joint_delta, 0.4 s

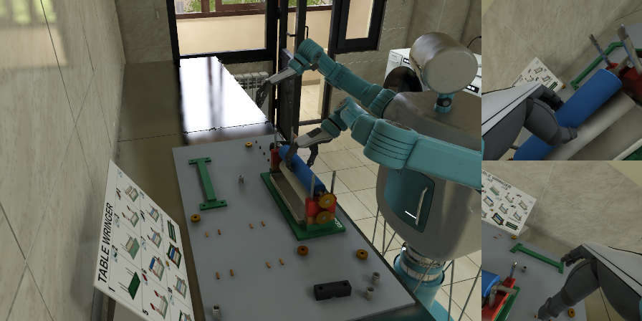R joints 137 89 -90 124 86 -80 52, 450 -372 253, 18 21 -96, 97 -21 13, 94, tips 15 -8 124, 21 101 126, 4 102 126. L joints 119 -12 -94 97 61 -98 108, 449 -132 138, 21 3 -98, -98 -1 -21, 41, tips 16 -18 124, 21 -75 125, 5 -75 125. Torso joints 238. Base. Camera 851 747 713, -20 -84 -50, -97 25 -2

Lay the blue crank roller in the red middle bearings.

R500500500501500500500501t500500501i500500500m500500500 L511503517496510492486485t501465489i500523494m500513496
